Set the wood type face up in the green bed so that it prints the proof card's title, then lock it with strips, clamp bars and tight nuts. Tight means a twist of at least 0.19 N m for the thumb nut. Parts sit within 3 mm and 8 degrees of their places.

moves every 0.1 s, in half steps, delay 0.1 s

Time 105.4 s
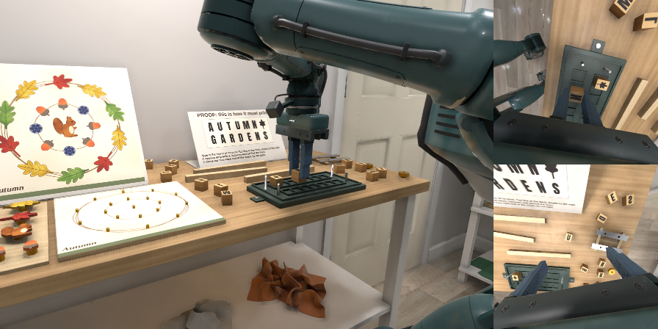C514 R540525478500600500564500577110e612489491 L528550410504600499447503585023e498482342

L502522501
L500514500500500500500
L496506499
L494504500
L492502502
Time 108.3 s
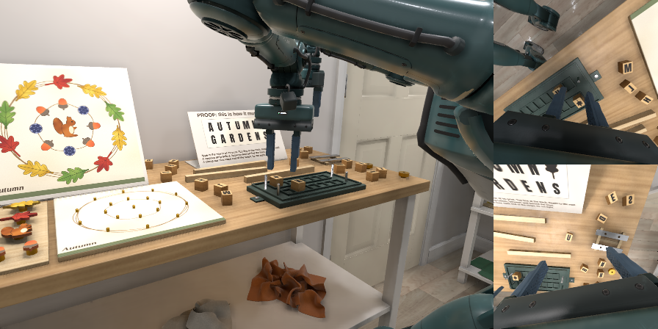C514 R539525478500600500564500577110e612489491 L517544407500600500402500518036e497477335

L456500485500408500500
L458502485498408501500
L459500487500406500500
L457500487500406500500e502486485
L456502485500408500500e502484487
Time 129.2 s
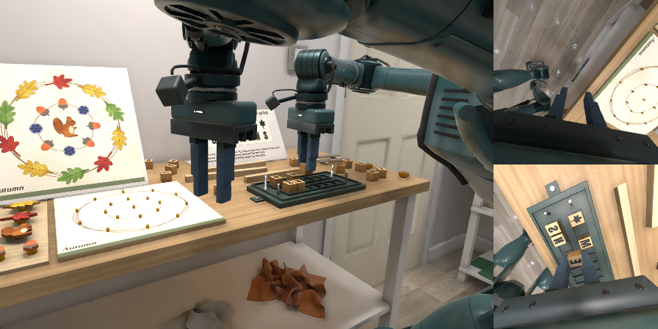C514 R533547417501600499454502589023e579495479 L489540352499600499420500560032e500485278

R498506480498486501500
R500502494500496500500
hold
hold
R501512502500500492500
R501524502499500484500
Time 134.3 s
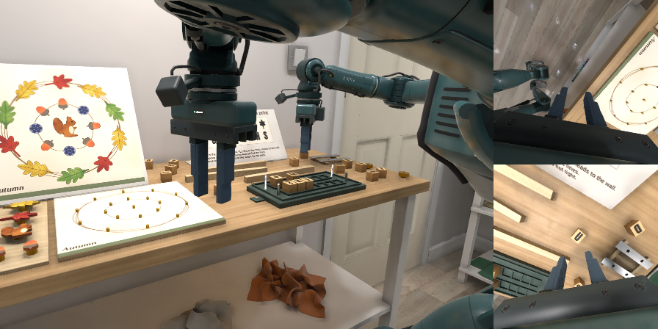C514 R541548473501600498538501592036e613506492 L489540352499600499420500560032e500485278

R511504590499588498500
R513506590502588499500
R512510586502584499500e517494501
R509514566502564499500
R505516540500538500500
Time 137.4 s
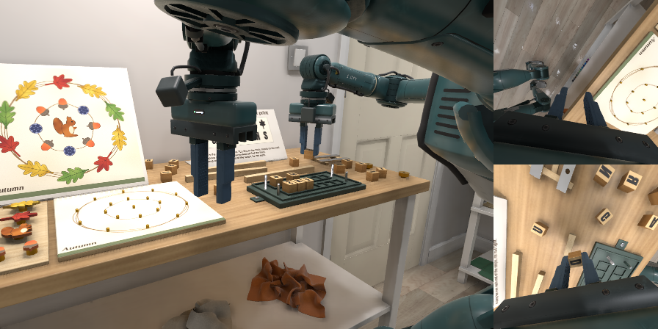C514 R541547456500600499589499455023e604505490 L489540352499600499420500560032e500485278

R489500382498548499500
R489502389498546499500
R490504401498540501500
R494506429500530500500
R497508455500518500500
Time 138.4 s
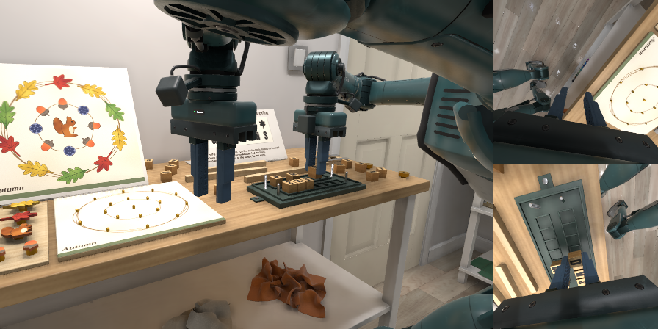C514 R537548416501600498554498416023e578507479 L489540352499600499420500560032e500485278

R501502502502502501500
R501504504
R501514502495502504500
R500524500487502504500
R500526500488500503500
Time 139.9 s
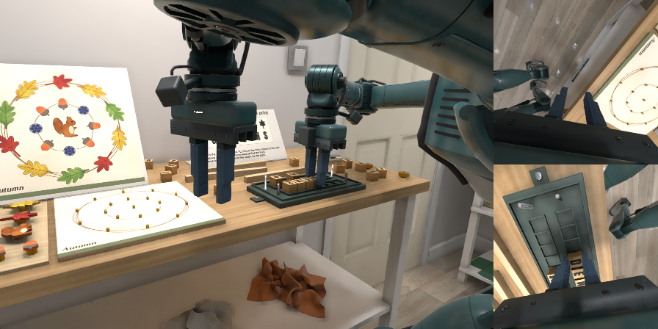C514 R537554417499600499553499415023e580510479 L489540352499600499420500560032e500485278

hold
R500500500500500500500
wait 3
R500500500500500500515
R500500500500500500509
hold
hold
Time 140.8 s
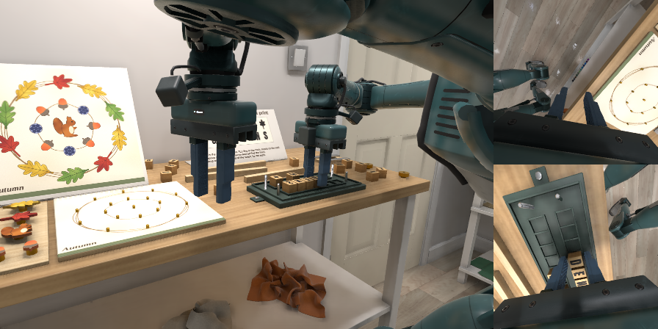C514 R537554417499600499553499415032e580510479 L489540352499600499420500560032e500485278

R500500500500500500504
R501484504502500499500
R505466509
R521462538501504498500
R544472575499508498500
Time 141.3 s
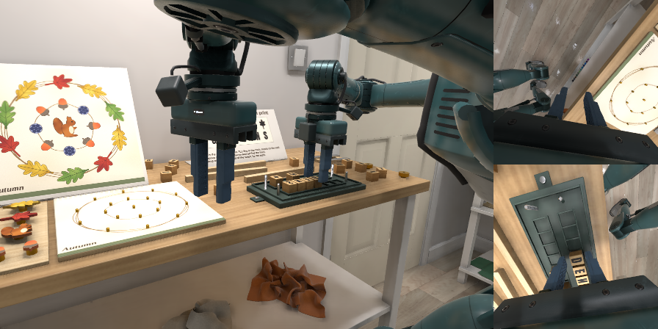C514 R538551418499600500553500415036e580508480 L489540352499600499420500560032e500485278

R560486601500510500500
R564496607500512500500
R564500608499512498500
R565500610499510498500
R565500610502510499500
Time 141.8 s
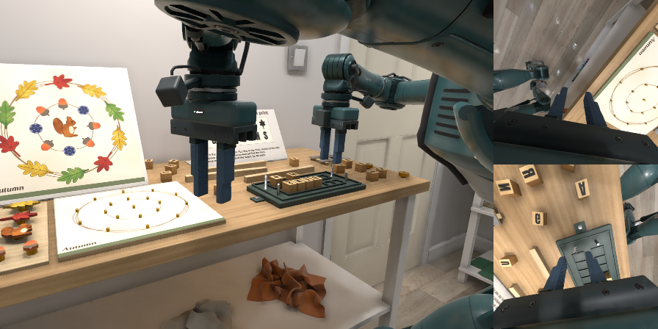C514 R552547442500600499545499411036e608506491 L489540352500600499420500560032e500485278

R564500608502512499500
R560506599501510498500
R553512591499510498500
R538520566
R521524538502504499500
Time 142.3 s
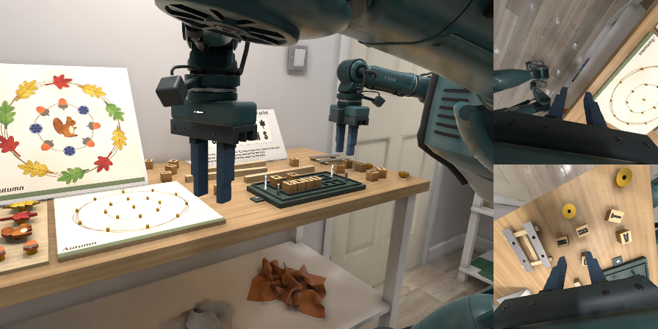C514 R568548469501600499537499407036e640503490 L489540352500600499420500560032e500485278

R508518514
R502508506
R500502500
hold
hold
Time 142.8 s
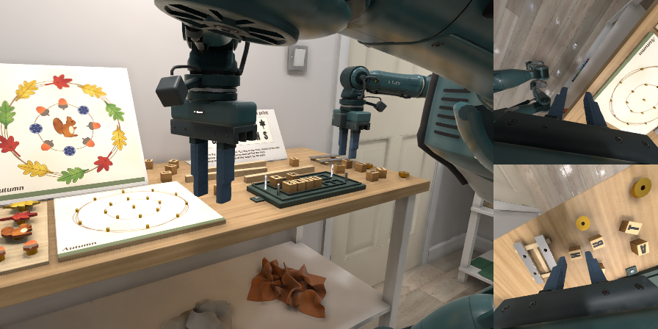C514 R571552474501600500535500406036e645503489 L489540352499600499420500560032e500485278

hold
R502516501
R503532503
R503532503
R502520501500500500464
R500508500
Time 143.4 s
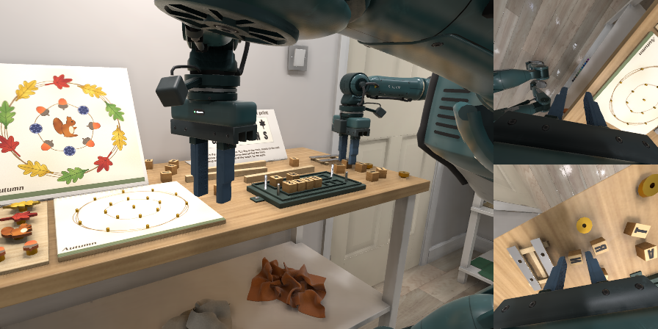C514 R572557475501600500535500406036e645504488 L489540352499600499420500560032e500485278

R500504500
hold
hold
hold
R500498500
R500478500
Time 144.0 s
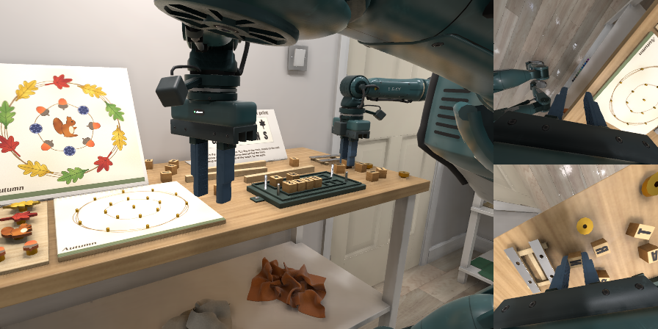C514 R572558475501600500535500406023e646504488 L489540352499600499420500560032e500485278

R499456496500496500500
R487442485501476502500
R473444472500452500500
R461462459500430500500e440498515
R455482453499416498500e431500514
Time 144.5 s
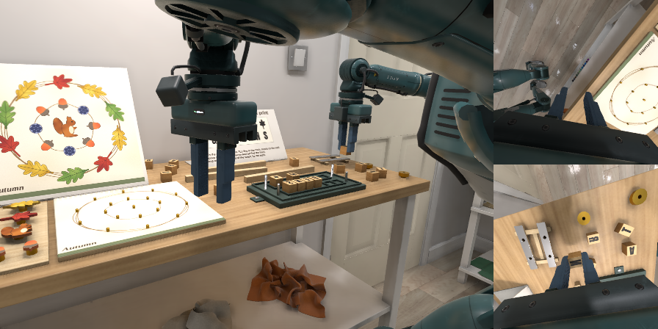C514 R569547472500600500551500414023e641503490 L489540352499600499420500560032e500485278

R452494449500410500500e428504510
R452500449500408500500e429508508
R452502449500408500500
R452500449500410500500
R452500447498410501500
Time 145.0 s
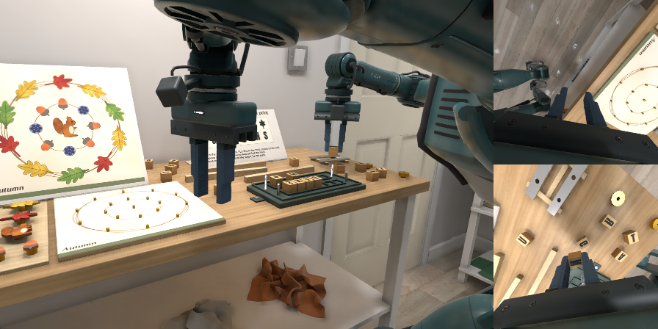C514 R556545457501600500599500486023e622504492 L489540352499600499420500560032e500485278

R452500447500408500500
R452500449500408500500
R452500449500410500500
R452500449500410500500e427498479
R452500447500408500500e431482478
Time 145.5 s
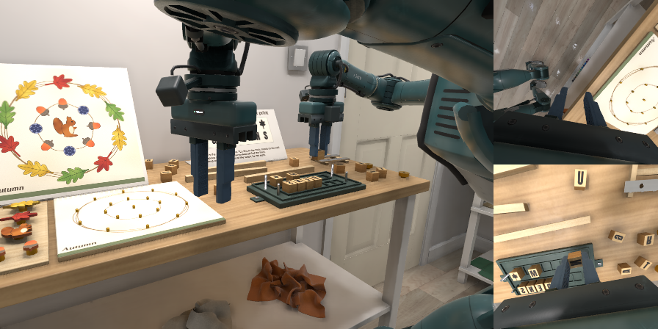C514 R544545445501600500582500557023e602507490 L489540352499600499420500560032e500485278

R452500447499408502500e437476476
R452500449499410502500e441484475
R452498449500410500500
R454500449500408500500
R452504449500408500500
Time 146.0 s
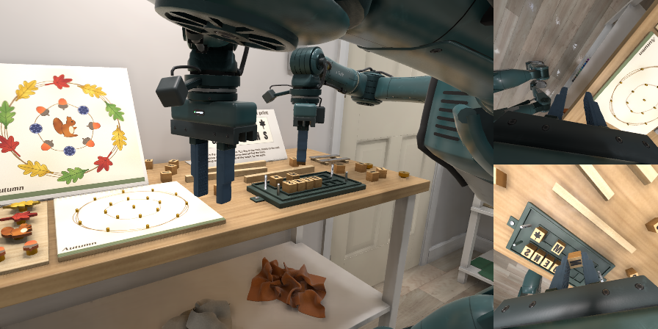C514 R530545430501600500504500600023e585503483 L489540352499600499420500560032e500486278

R455510451501414502500
R466514462501434502500
R479516477500458500500
R489512491500480500500
hold
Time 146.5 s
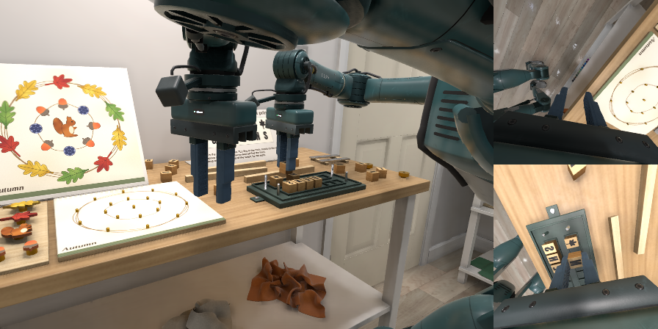C514 R521547420501600500449501586023e572504475 L489540352499600499420500560032e500485278

hold
hold
R502514499498500492500
R502526499494498485500
R502528499494498487500
R502522499
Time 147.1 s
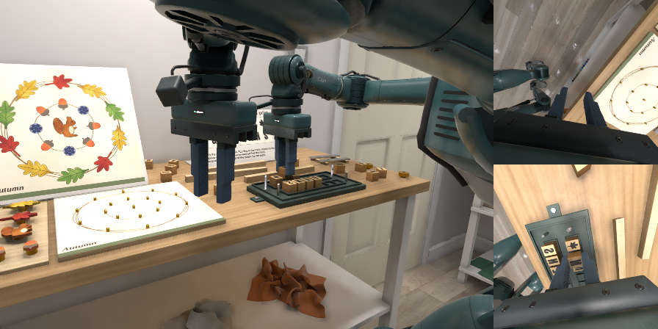C514 R521551420506600498446505584023e571506474 L489540352499600499420500560032e500485278

R498514499
R494506502
R492504502
R494504502501500502500
R498504501503500510500
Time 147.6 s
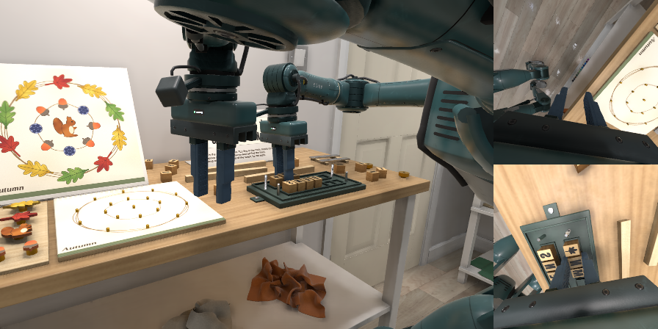C514 R521554420508600497446507584023e571508473 L489540352499600499420500560032e500485278

R502508499504500515500
R504508499503500512500
hold
hold
hold
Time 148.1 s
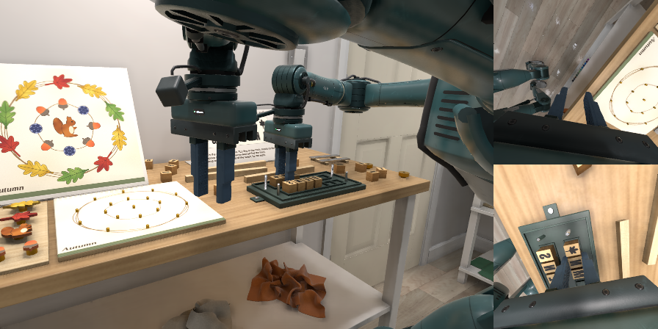C514 R521555420500600499446501584023e573508475 L489540352499600499420500560032e500485278

R500500500500500500500
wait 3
R500500500500500500514
R500500500500500500509
hold
hold
R500490500
R502468499
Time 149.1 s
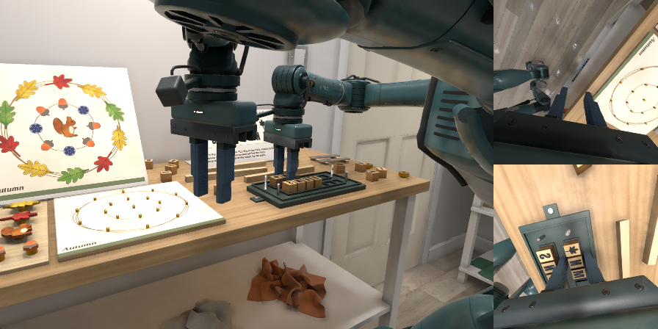C514 R521555420500600499446501584032e573508475 L489540352499600499420500560032e500485278

R502446499
R500436500
R500444500
R500468500
hold
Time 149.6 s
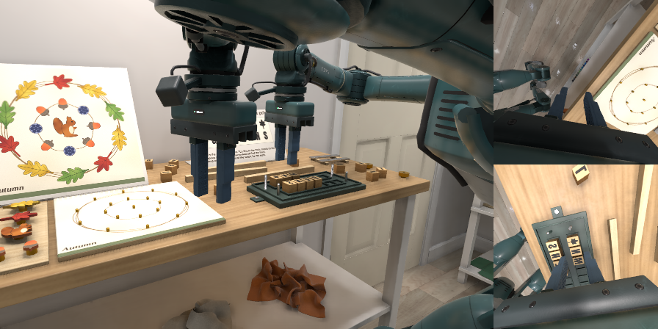C514 R521542420500600499446501584032e572502474 L489540352499600499420500560032e500485278

hold
hold
B500501498
B500504489
B500509475
B501514461
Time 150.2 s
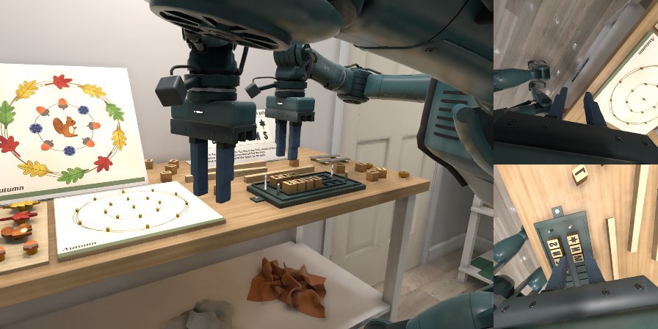C514 R521541420500600499447501585032e573501474 L489540353499600499421500561032e499485279

B502519448
B502523438
B502525430
B502527426
B503527424
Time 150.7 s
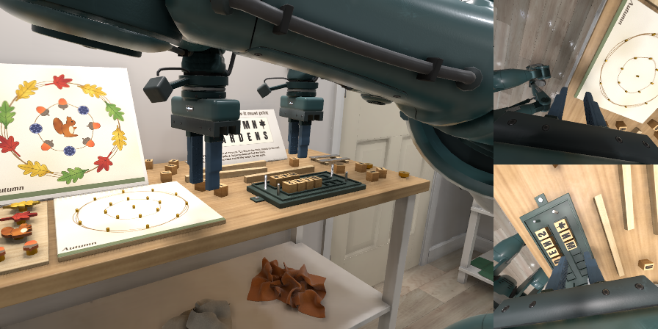C514 R528541426500600499462501592032e590501470 L485540365499600499432500573032e480485293

B503526426
B502524432
R500500500 B501522440
B501518451
B501513463
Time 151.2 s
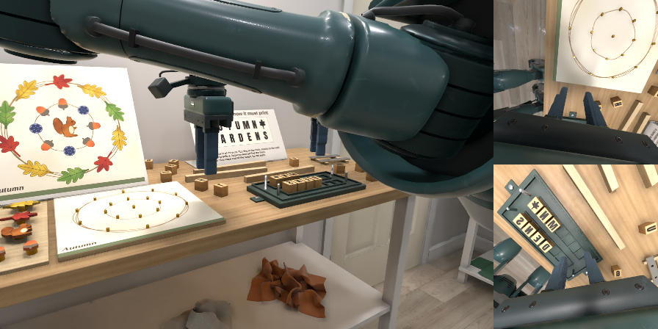C514 R542541434500600499489501599032e611501459 L483540388499600500456500590032e459485316

B501508478
hold
hold
hold
hold
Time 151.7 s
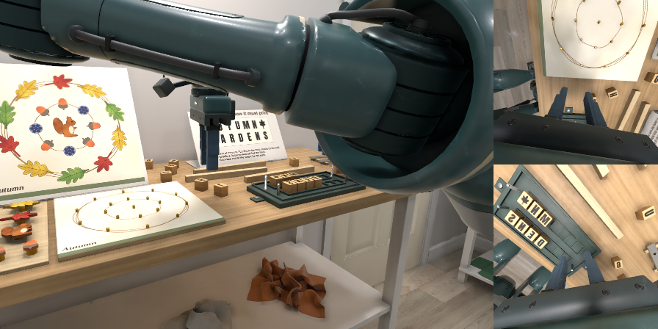C514 R545541435500600499497501600032e616501455 L483540393499600500462500593032e455485324

hold
R527506507500526500500e535482505
R556514515500554500500e564480507
R585520521500578500500
R600524523498592499500
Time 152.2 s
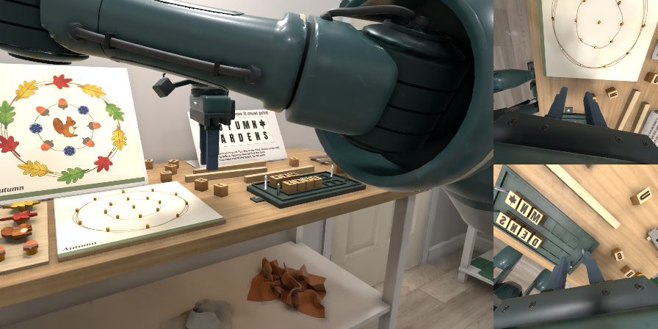C514 R549542436500600500509500600032e623499456 L483540393499600500462500593032e455485324

R609528525498600499500
R605532524499598498500
R576530518499572498500
R545526510499544498500
R520516505499520498500
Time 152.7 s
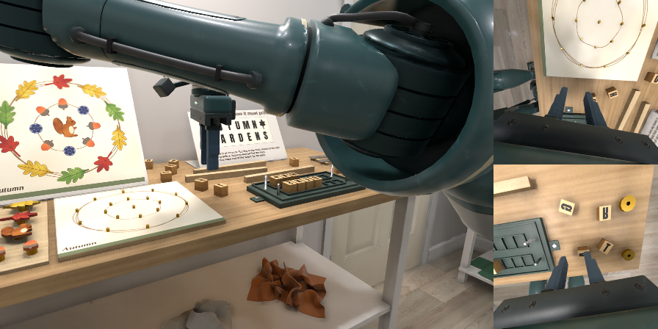C514 R576550442500600499582501557032e650503453 L483540393499600500462500593032e455486324

hold
hold
hold
R499516502500498500500
R499530504500496500500
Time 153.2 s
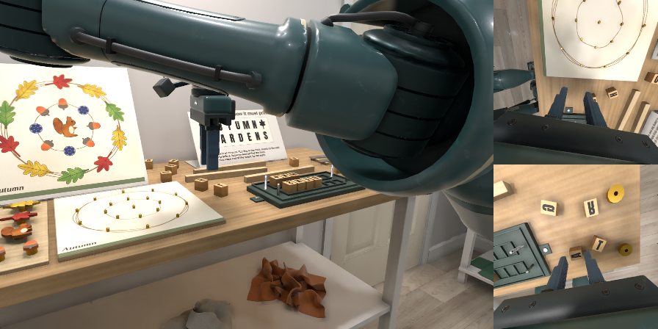C514 R578552443501600499587500550032e653504453 L483540393499600500462500593032e455486324

R501530502
R501522502500498500468
hold
R500504500
hold
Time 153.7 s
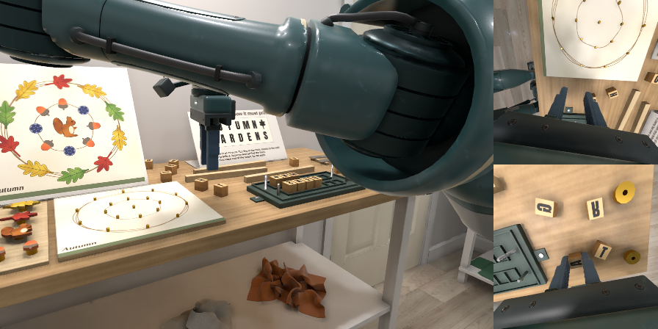C514 R578558443501600499586500551023e653506452 L483540393499600500462500593032e455486324

R500496500
R500478500
R498456499500504500500
R491436496500516500500e487468506
R477430494500532500500e473462508
R458448491500556500500
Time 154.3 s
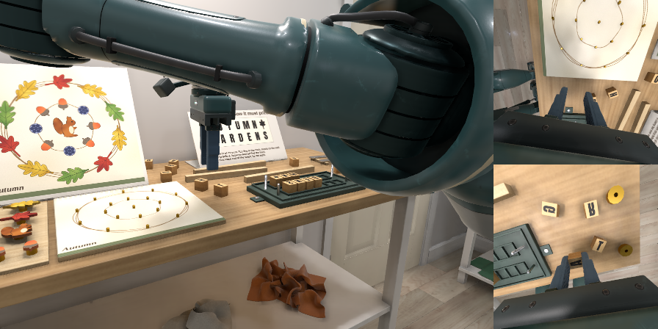C514 R578550443501600499588500547023e652503453 L483540393499600500462500593032e455486324

R442474487500578500500
R433490486500588500500
R433498484500590500500
R435502485500590500500
R433504486500592500500
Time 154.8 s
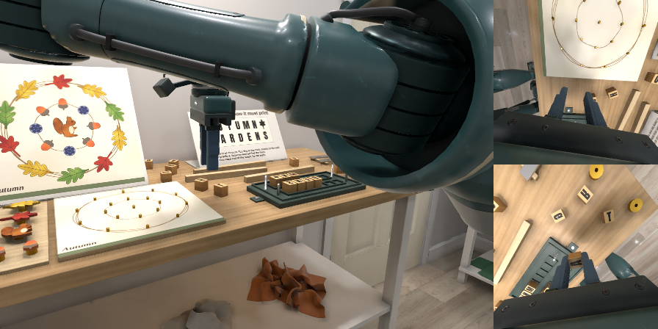C514 R565542440501600499599499490023e636498456 L483540393499600500462500593032e455485324

R433510486500592500500e433492498
R438516487502586501500e441492496
R455520490502562501500
R476522495501534502500
R491516498498514501500
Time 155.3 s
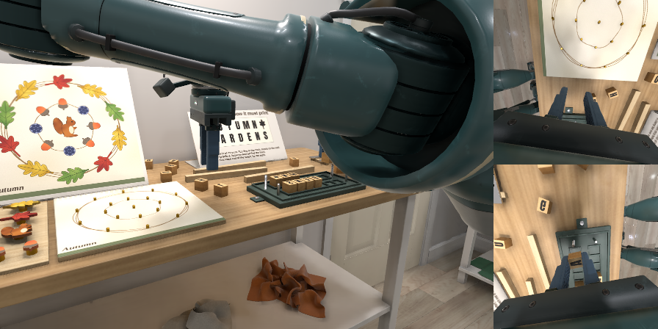C514 R548545437501600499562499422023e620497456 L483540393499600500462500593032e455485324

hold
hold
hold
R500516500494500502500
R500532500487502504500
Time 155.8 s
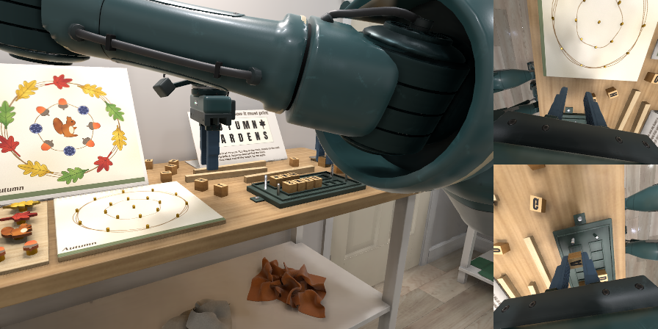C514 R546547436500600498554498416023e619498456 L483540393499600500462500593032e455485324

R500534500488502503500
R500524500
R501514502
R502506506
R500502508
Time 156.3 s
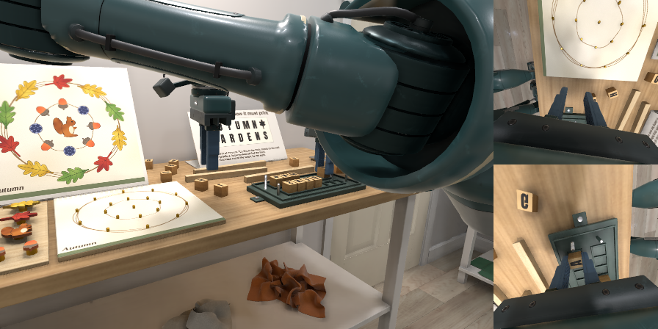C514 R546554436499600492554494416023e621502456 L483540393499600500462500593032e455485324

R500504508502500499500
R499506504510500499500
R498510501518500497500
hold
hold
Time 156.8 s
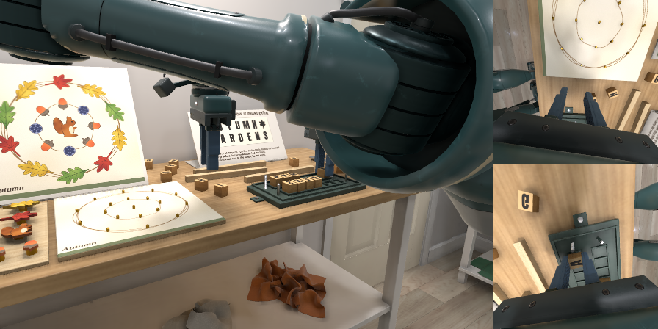C514 R546555436500600497554498416023e620502456 L483540393499600500462500593032e455485324

hold
R500500500
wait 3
R500500500500500500514
R500500500500500500509
hold
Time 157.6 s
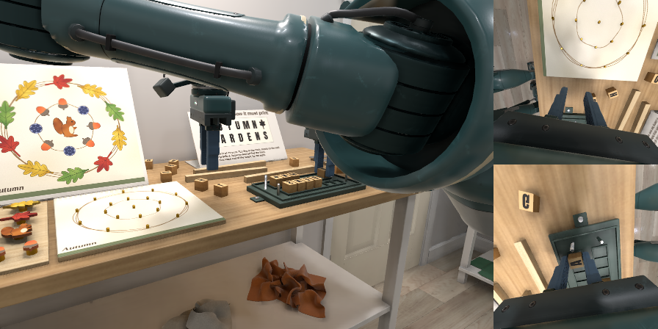C514 R546555436500600499554499416031e619502456 L483540393499600500462500593032e455485324

hold
R499492502500500500504
R498472507500502500500
R491458526502506499500
R477464565500512500500
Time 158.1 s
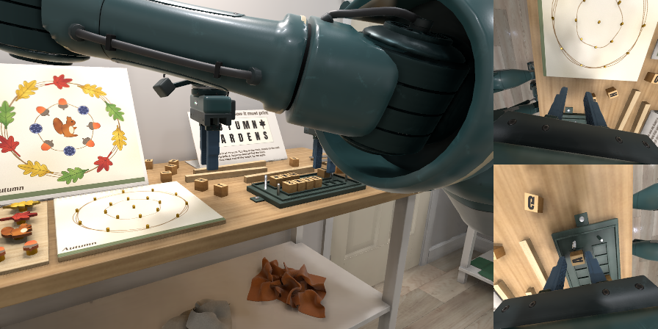C514 R546551437500600499553499415036e619500456 L483540393499600500462500593032e455485324

R465478602500518500500
R460490622500522500500
R458498622500522500500
R460508615502520499500
R467516597502518499500
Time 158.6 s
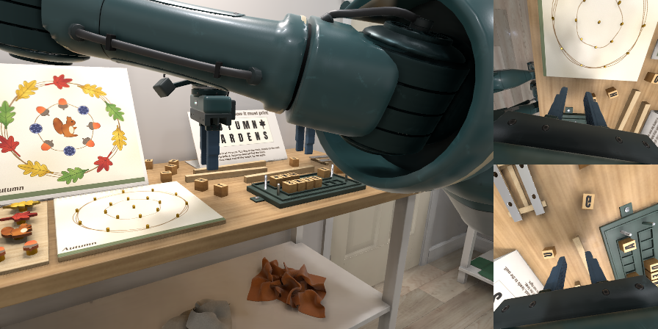C514 R536547465500600499537498407036e612498455 L483540393499600500462500593032e455485324

R480524562502512499500
R490524530
R497516511
hold
hold
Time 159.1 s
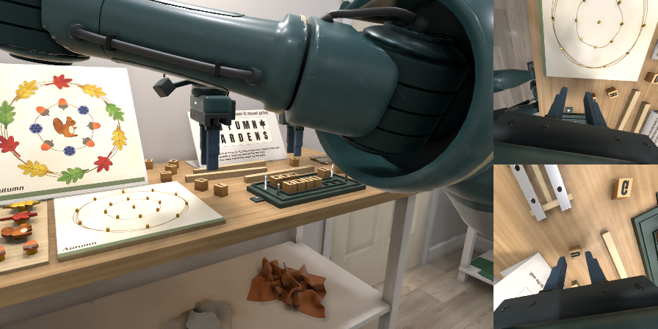C514 R533552476501600499531499405036e604500452 L483540393499600500462500593032e455485324

hold
R500516500
R502532501
R502532501
R502522501
R500510500
